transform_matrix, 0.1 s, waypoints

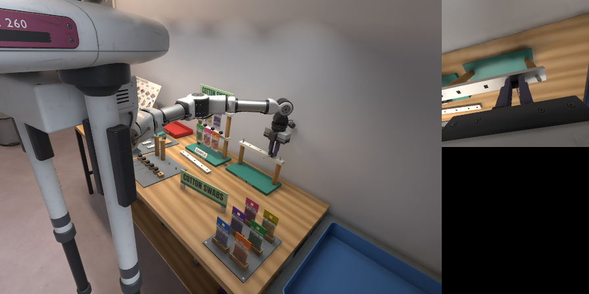R 796 -339 949, -1 0 -100, -31 -95 0, 15. Base. Camera -124 -494 1404, 81 37 -45, 46 -88 10
matrix: 0.950 -0.312 -0.007 0.796 -0.312 -0.950 0.000 -0.339 -0.007 0.003 -1.000 0.949; gripper: 0.015
base: 0.000 0.000 0.000

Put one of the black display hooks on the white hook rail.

matrix: 0.950 -0.311 -0.016 0.797 -0.311 -0.950 0.001 -0.339 -0.016 0.004 -1.000 0.947; gripper: 0.030
base: 0.000 -0.001 0.000
